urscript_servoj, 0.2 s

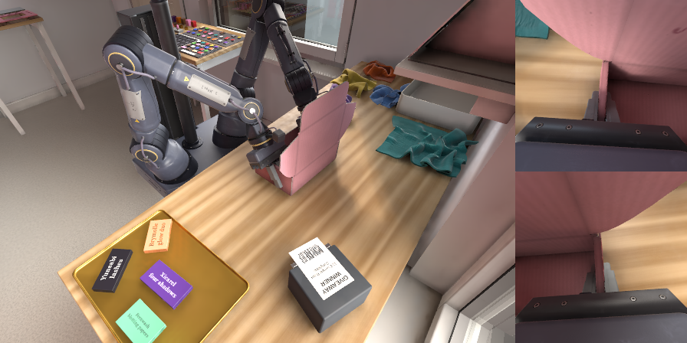R joints -43 26 -10 106 -47 40 64, 488 -32 26, 53 0 -85, -1 -100 0, 9. L joints 1 10 15 115 -51 35 45, 488 189 31, 55 0 -84, -1 -100 0, 8. Torso joints 250. Base. Camera 854 -476 606, -52 51 -68, 72 70 -3
servoj([-0.7518, 0.4530, -0.1814, 1.8548, -0.8241, 0.7016, 1.1169]) # right
rq_move(234) # right
servoj([0.0111, 0.1802, 0.2598, 2.0114, -0.8895, 0.6080, 0.7820]) # left
rq_move(235) # left
set_torso([0.250])
set_base([0.000, 0.000, 0.0000])

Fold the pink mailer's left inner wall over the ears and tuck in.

servoj([-0.7620, 0.4545, -0.1944, 1.8736, -0.8558, 0.6710, 1.1446]) # right
rq_move(255) # right
servoj([-0.0005, 0.1945, 0.2477, 2.0267, -0.9321, 0.5944, 0.8380]) # left
rq_move(255) # left
set_torso([0.248])
set_base([0.000, 0.000, -0.0003])
